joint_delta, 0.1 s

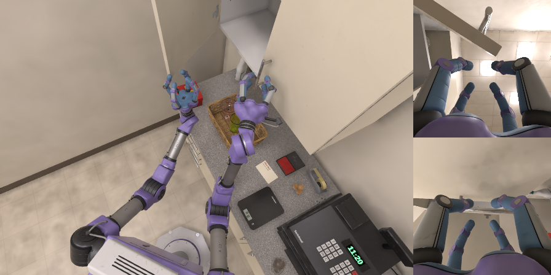R joints 56 -17 100 10 -70 -122, 809 -135 615, 99 9 12, 2 71 -70, 62, tips 0 -40 179, 41 0 179, 0 41 179, -41 0 179. L joints 48 -12 62 -17 74 -122, 754 187 555, 15 17 97, -3 98 -17, 63, tips 0 42 179, 41 0 179, 0 -41 179, -41 0 179. Camera 199 -141 1331, 40 14 -91, 35 -94 1

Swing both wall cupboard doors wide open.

R546484438423468555491t500505500i495500500m500495500r505500500 L500500500500500500501t500501500i500500500m500500500r500500500
